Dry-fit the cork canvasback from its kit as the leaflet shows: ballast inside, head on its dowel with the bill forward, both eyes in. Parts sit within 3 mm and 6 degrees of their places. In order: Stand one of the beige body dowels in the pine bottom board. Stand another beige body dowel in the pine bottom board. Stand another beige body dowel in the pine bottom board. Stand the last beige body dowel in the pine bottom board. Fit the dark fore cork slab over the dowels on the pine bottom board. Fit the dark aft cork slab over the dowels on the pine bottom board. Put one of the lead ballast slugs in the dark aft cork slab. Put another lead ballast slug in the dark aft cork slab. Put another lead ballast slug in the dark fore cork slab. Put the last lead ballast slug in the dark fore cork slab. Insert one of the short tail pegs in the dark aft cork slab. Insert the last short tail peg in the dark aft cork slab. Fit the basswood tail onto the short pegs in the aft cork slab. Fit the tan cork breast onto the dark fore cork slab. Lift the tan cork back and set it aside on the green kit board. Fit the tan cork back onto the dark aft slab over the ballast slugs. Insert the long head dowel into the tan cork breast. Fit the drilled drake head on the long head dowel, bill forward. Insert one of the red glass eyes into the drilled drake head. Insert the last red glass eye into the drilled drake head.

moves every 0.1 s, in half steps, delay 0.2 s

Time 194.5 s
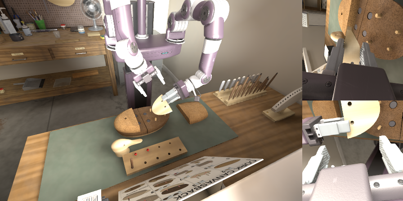C541 R507599384547587518420550467094e467492410 L524618384420552471547585522031e565522416

L519488492509492500500
L506496499519486506500
L499498503529478512500
L498498501541472517500
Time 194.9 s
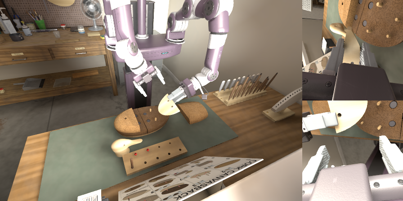C541 R507599384547587518420550467094e467492410 L529616382422554469546584529031e567519417

L498498501552466520500
L499498503560460522500
L499498503565456524500
L499498503571452525500
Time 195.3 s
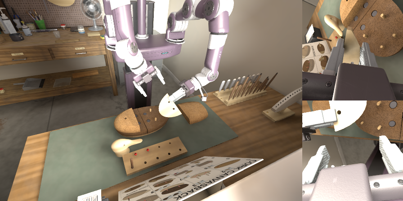C541 R507599384546587518420550467094e467492410 L529616382421554469521570569031e567519417

L499498503572450527500
L499498503574450528500
L501498502574450528500
L501498502574450528500
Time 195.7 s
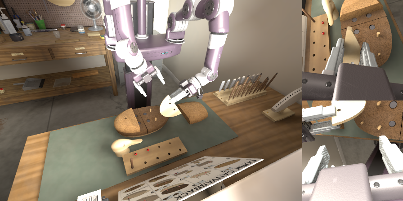C541 R507599384547587518420550467094e467492410 L529616382422554469480525595031e567519417

L499498503573450529500
R500500504 L498498501574450528500
R503504505 L498498501573450526500
R505510504 L499498503573450526500
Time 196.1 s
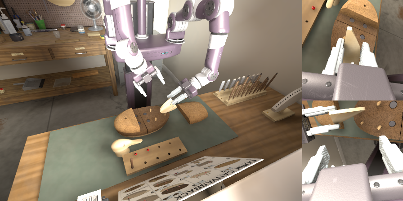C541 R507599384546587518420550467094e467492410 L529616382421553469447467578031e568519417

R507516505 L501498502572450527500
R511520508 L501500502569452526500
R515524508 L499500503564456526500
R515526508500500500500 L499498503557462521500
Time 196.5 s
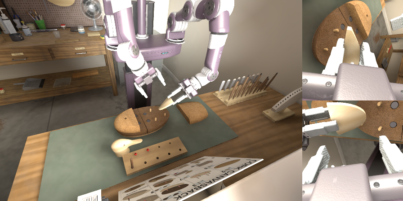C541 R509603385546587519420550467094e468494409 L529616382422554469439426526031e568519417

R514524508 L501496502545470516500
R511520508 L498498501534476513500
R507514505 L498498501523484508500
R505510504 L499498503515490506500
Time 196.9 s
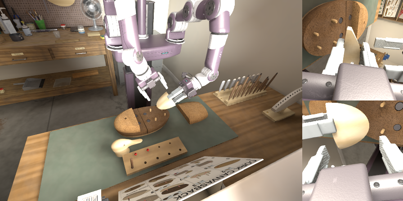C541 R512608386546587519420550467094e471498407 L529616382421554469449416485031e568519416

R502506504
hold
L498498501500500500500
hold
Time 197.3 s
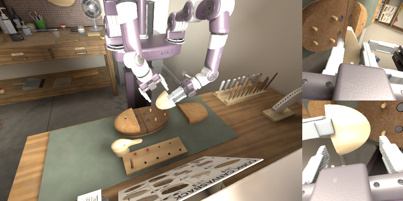C541 R513610386546587519420550467094e472499407 L529616382421553469452416477031e568519416

hold
R510516506503502501500
R519532510
R520536512503502501500 L501498502
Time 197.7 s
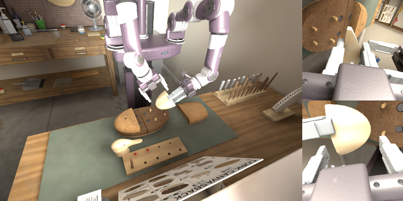C541 R513610386546587519420550468094e472499407 L529616382421554469452416477031e568519416

R516530509
R514526508
R514524508
R514524508
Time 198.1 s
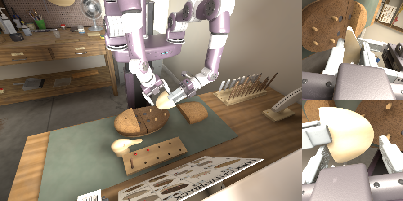C541 R518618388546587520419550470094e476506404 L529616382421554469452416477031e568518416

R511520508
R507516505
R505508504
R502504504
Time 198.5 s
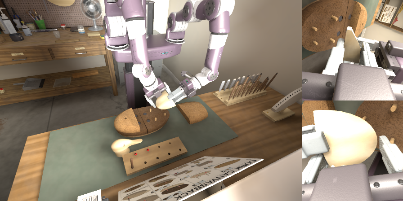C541 R520623390546587520419550470094e479510403 L529616382421554469452416477031e568518416

hold
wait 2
R498498501500500500460
R498498501500500500460
R499498503500500500460
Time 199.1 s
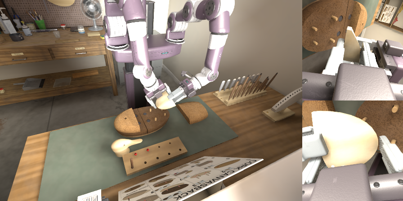C541 R521624390546587520419550470094e479511403 L529616382421554469452416477031e568519416

R499498503500500500490
R499498503500500500490
R499498503500500500490
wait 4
L499498503500500500519
hold
hold
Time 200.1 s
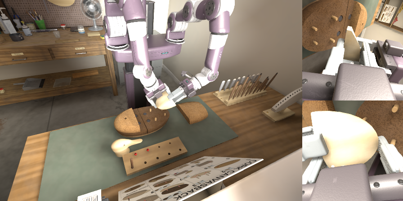C541 R521624390546587520419550470088e479510403 L529616382421554469452416477031e568519416

hold
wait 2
L504496503
L509492504
L513490507
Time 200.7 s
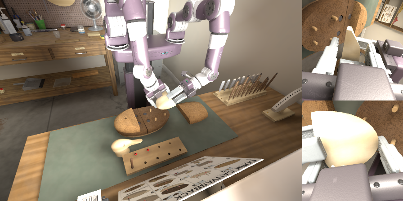C541 R521624390546587520419550470088e479510403 L529616382421554469452416477050e568518417

L514488508
L519484510
L528478514
L534476516
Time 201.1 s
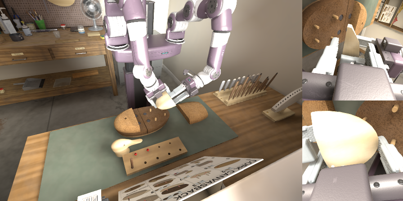C541 R521624390546587520419550470088e479510403 L532614383421554469452416477050e570517418

L533476514
L525482512
L510490506
L501496502
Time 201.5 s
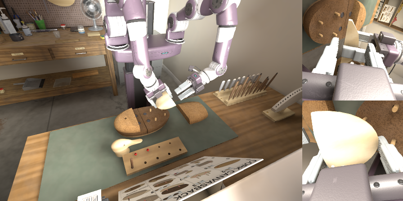C541 R521624390546587520419550470088e479510403 L540609386421553469452416477050e575512422

hold
hold
hold
R497500504498484501500 L516486509500500500512
R496502505496468505500 L535474515
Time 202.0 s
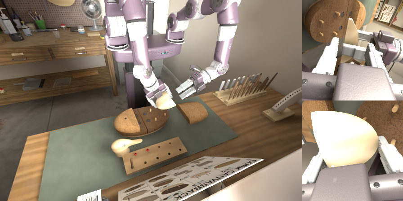C541 R521624390546587520419550470088e479510403 L540608386421554469452416477050e575512423

R496504505497462506500 L543472516499500498500
R495504507497462506500 L541478509495500496500
R495502507496462505500 L535494493486500487500
R496502505496462505500 L527510479478500476500
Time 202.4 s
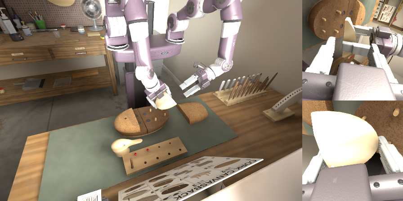C541 R520624390539588526425547454088e481511401 L546605388422554469451416477062e578509426

R495502503496462505500 L523518471475500470500
R493502504496462505500 L524518473474500469500
R493502504495462503500 L528516476476500468500
R495502503493462504500 L529516478477500467500
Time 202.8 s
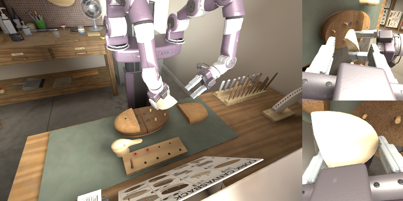C541 R519626391526590534442543431088e486512399 L554606384432561460437423490062e579507428

R495502503493462504500 L530516479480502468500
R495502503495462503500 L532516480482502467500
R495504503495462503500 L534516484483504464500
R495504503494462501500 L534514486484504463500
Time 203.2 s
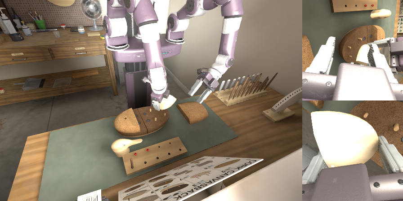C541 R518626391515592535460539417088e488513400 L559610379445568451422437501062e578506428

R496502500492462502500 L535514490489506463500
R496502500494464501500 L536514494491506462500
R495502503493462499500 L538512498492508461500
R494502501493462499500 L535512502495508462500
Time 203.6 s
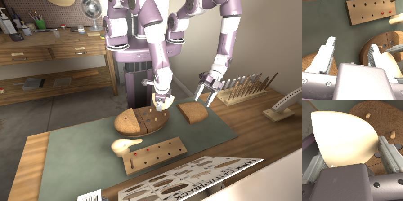C541 R517627391502594534488534407088e492514401 L568614376464575445408463510062e576506428

R496502500493462499500 L535512506498510462500
R496502500493462499500 L534512509501512463500
R497502499493462499500 L533512514505514463500
R497502499495462498500 L530510518508516464500
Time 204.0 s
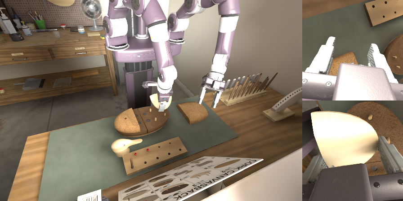C541 R517628391494596528515529406088e495514403 L576617376482581445402490518062e574505428

R496502500494462497500 L526510522509516466500
R496502500494462497500 L522510524511518467500
R496500502494464497500 L518510529515520469500
R498502501494462497500 L515510533516522471500
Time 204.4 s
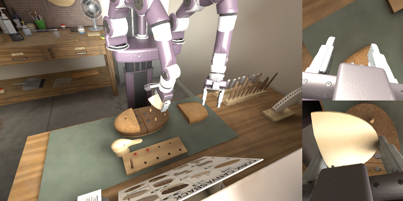C541 R516629391489597521542524413088e497514405 L583620380497587451406513530062e572505429

R499502498494462497500 L512508535518524474500
R499502498495462496500 L507508537520524478500
R499500498495462496500 L501508540522526481500
R498502501495462496500 L495508541524528485500
